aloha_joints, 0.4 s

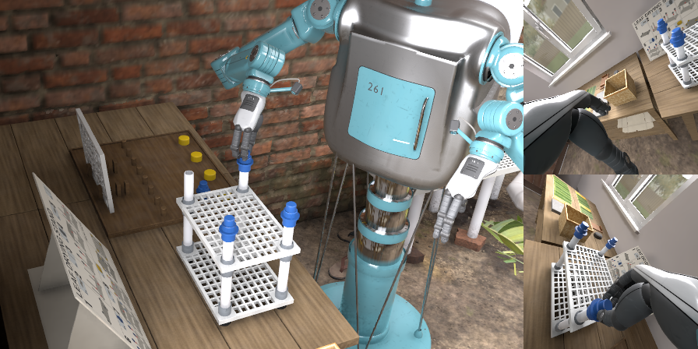R joints 29 48 -27 139 36 -93 39, 408 -222 280, 3 -4 -100, 98 22 2, 16, tips 16 28 124, 21 61 125, 4 59 126. L joints 20 43 -6 144 38 -107 38, 387 272 310, 0 0 -100, -100 0 0, 96, tips 15 12 123, 21 -106 124, 4 -106 125. Torso joints 356. Base. Camera 1481 524 1037, -71 -46 -53, -58 81 7
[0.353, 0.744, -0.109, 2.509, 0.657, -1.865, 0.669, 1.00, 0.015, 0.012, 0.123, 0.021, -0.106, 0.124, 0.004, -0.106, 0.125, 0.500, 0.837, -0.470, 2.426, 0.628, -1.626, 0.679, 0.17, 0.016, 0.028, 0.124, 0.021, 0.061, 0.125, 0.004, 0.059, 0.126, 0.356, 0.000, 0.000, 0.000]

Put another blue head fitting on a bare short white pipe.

[0.354, 0.744, -0.109, 2.508, 0.657, -1.866, 0.669, 1.00, 0.015, 0.012, 0.123, 0.021, -0.106, 0.124, 0.004, -0.106, 0.125, 0.500, 0.837, -0.470, 2.425, 0.629, -1.627, 0.679, 0.17, 0.016, 0.028, 0.124, 0.022, 0.062, 0.125, 0.004, 0.060, 0.126, 0.356, 0.000, 0.000, 0.000]
